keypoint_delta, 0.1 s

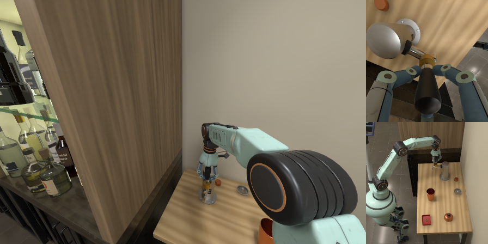R 125 473 492, 0 100 -1, -37 -1 -93, 23, tips 0 -19 147, 17 9 147, -17 11 147. Camera 727, 0 34 94, 100 0 0

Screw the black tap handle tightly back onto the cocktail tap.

R500500500504500477497500524t500515493i481490489m516489490
